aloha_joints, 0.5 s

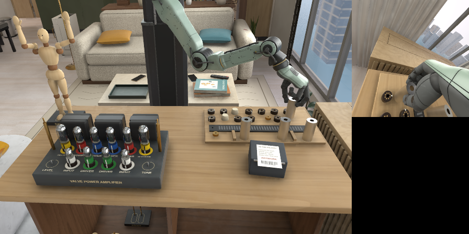R joints -58 33 83 1 -79 -1, 428 606 102, 0 0 -100, 51 86 0, 29, tips 19 32 148, 31 81 149, 7 81 149, -14 49 71. Torso joints 622. Base. Camera 1511 185 703, -84 -7 -53, -6 100 -4
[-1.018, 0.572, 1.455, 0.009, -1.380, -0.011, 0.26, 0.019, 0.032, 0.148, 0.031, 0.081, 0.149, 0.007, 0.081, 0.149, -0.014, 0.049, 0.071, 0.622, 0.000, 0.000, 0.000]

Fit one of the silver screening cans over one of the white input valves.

[-0.888, 0.537, 1.755, 0.010, -1.646, -0.017, 0.12, 0.024, 0.075, 0.129, 0.028, 0.058, 0.142, 0.007, 0.060, 0.141, -0.014, 0.051, 0.067, 0.622, 0.000, 0.000, 0.000]
